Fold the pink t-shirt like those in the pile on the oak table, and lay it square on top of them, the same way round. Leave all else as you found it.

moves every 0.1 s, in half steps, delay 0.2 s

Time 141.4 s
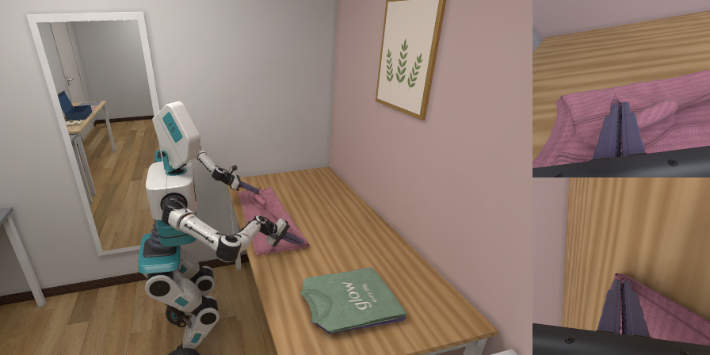C524 R538749600580557518444582487004e457693520 L483731715582554518521500402004e381678760

L539462508499500506500
L543462509499498508500
L547460510499500508500
L549462512499500508500
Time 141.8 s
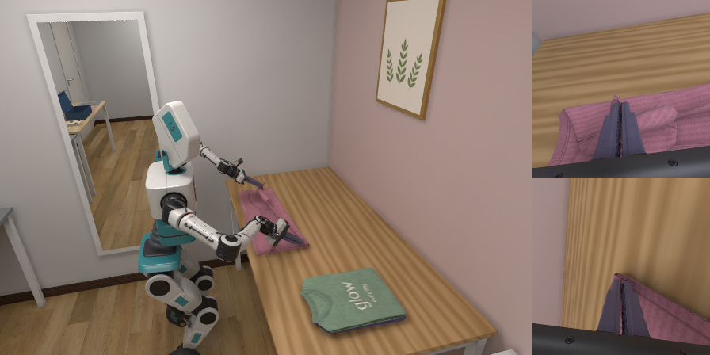C524 R538749600580557518444582487004e457693520 L491723717579558518522500402004e386672759

L551466512497500506500
L551474512499500506500
L551478512499500508500e537478484
L553484510e537476482
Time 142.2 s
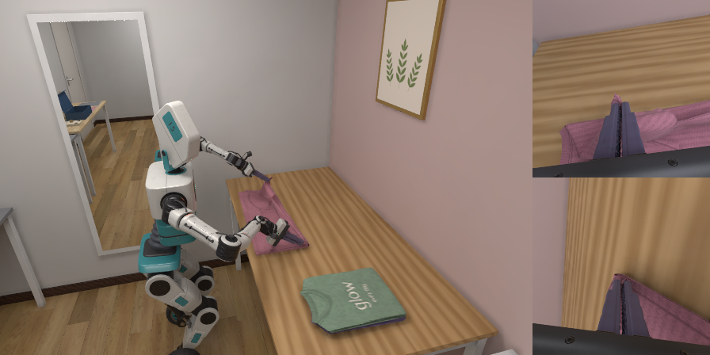C524 R538749600580557518444582487004e457693520 L502716720576563517521500402004e393668756

L557488511499500504500
L561490514499500504500
L561492514499500506500
L559492513499500504500
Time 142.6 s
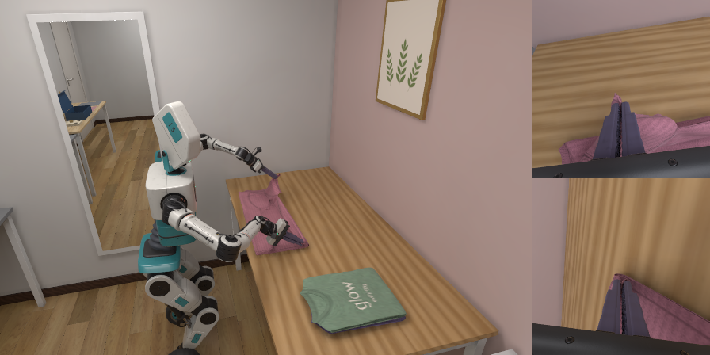C524 R538749600580557518444582487004e457693520 L514713722573566516521500402004e402664752

L555494513499500504500
L543496511499500504500
L531496507499498504500
L515496504500498500500
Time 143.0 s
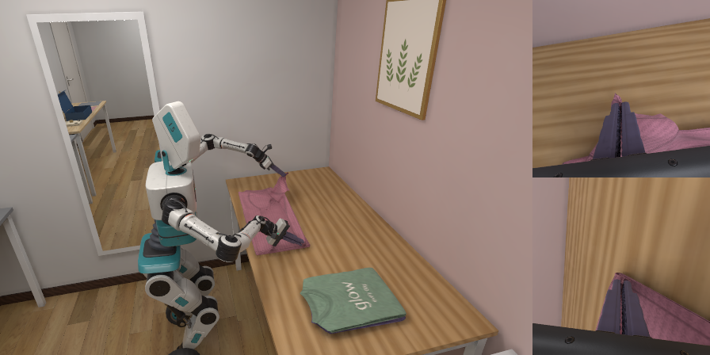C524 R538749600580557518444582487004e457693520 L526712725570570515521500402004e411663747

L500500500501500496500
L484502497501500494500
L474504496501500494500e477500515
L467504493501500492500e471498518
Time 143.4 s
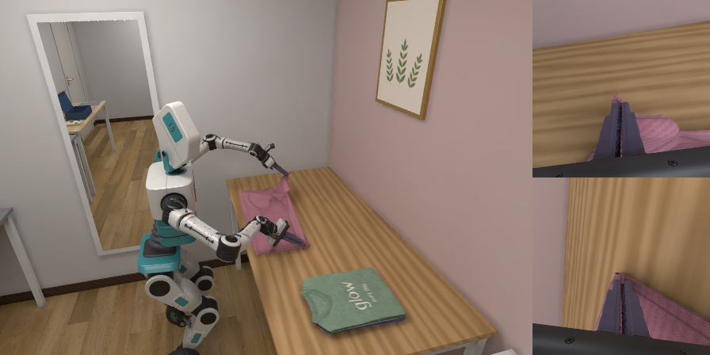C524 R538749600580557518444582487004e457693520 L527712725571568516522500402004e411663747

L461504492501500492500
L459506491501500494500
L459510491501500494500
L461512492503500492500
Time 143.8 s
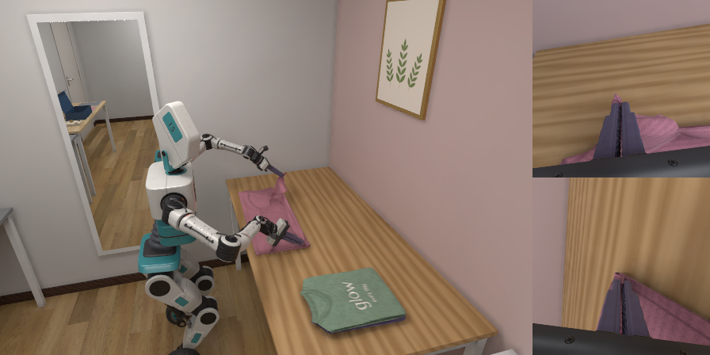C524 R538749600580557518444582487004e457693520 L518713723575564517522500402004e404664751

L465512492503500492500
L465516492501500494500
L463524492501500494500
L463528492501500492500
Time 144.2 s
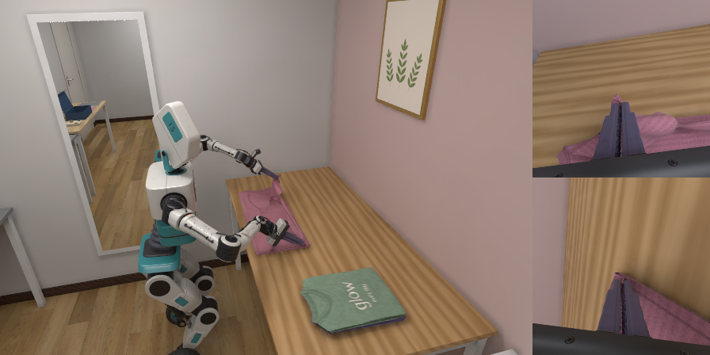C524 R538749600580557518444582487004e457693520 L510716721578559518522500402004e398667755

L463530492501500492500
L467530493501500494500
L469532493501500494500
L473530494501500494500
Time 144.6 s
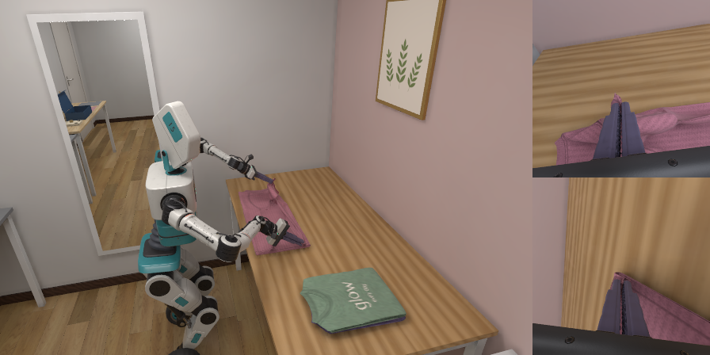C524 R538749600580557518444582487004e457693520 L502722720582555518522500402004e392672757

L479528495501500494500e489510504
L483528495503500494500
L485530496
L486528498501500496500
